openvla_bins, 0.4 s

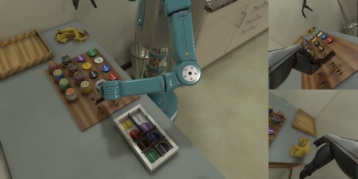R -298 -509 1199, 0 62 79, -99 9 -7, 96, tips 15 -12 123, 21 106 124, 4 106 125. L -140 31 925, -7 55 83, 59 69 -42, 0, tips 15 -39 124, 21 -53 125, 5 -53 125. Base. Camera 841, 0 -62 -79

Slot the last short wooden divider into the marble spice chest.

128 128 128 128 128 128 255 128 128 128 128 128 128 128 128 128 182 166 94 120 133 125 0 128 128 128 128 128 128 128 128 128 128 128 128
